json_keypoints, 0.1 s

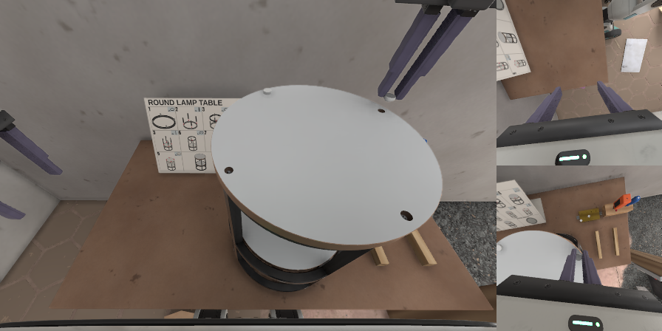R 452 -247 1084, 14 -5 -99, -32 -95 0, 15. L 347 421 931, 0 0 -100, -100 4 0, 90. Base. Head 0 50. Camera 147 0 1243, 64 0 -77, 0 -100 0
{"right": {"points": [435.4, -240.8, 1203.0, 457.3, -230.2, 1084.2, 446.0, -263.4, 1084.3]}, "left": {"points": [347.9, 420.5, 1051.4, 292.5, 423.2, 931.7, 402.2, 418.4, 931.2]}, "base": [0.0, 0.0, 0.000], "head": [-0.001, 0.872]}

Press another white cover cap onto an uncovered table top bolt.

{"right": {"points": [434.8, -240.4, 1198.1, 453.9, -236.4, 1079.2, 447.5, -255.3, 1079.2]}, "left": {"points": [348.0, 420.1, 1051.4, 292.7, 422.8, 931.7, 402.4, 418.0, 931.2]}, "base": [-0.1, 0.0, 0.000]}
